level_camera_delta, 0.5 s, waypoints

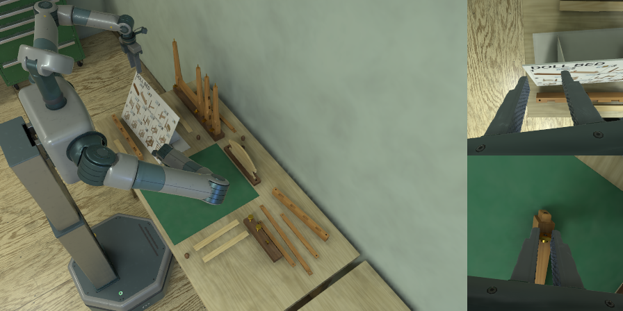R -229 1620 1081, 14 97 19, 57 -24 78, 17. L -479 1367 1582, 1 100 0, 67 0 -74, 48. Base. Camera 2448, 1 80 60, 100 -2 0

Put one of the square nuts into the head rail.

R503503504478500516483 L500500500 B500500500
